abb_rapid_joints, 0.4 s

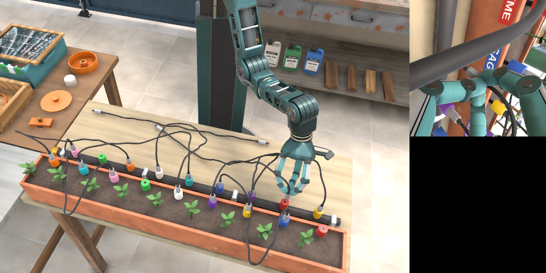R joints -24 26 86 4 -100 53, 600 164 114, 69 -19 -70, 56 -46 69, 0, tips 0 2 143, 10 6 151, -10 6 151. Torso joints 715. Base. Camera 1106 -78 982, -63 0 -78, 0 100 0
MoveAbsJ [-23.8,26.0,85.9,3.8,-99.6,52.8], vmax, fine, tool0;
g_MoveTo 0.0;
Set_thumb [0.0,1.7,142.9];
Set_index [10.0,5.8,150.9];
Set_middle [-9.8,5.7,150.7];
Set_torso [715.3];
Set_base [0.0,0.0,0.0];

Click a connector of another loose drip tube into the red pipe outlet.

MoveAbsJ [-23.8,25.7,84.8,3.8,-98.2,52.7], vmax, fine, tool0;
g_MoveTo 50.2;
Set_thumb [0.0,22.8,124.6];
Set_index [-32.4,-19.2,99.3];
Set_middle [32.6,-18.8,100.0];
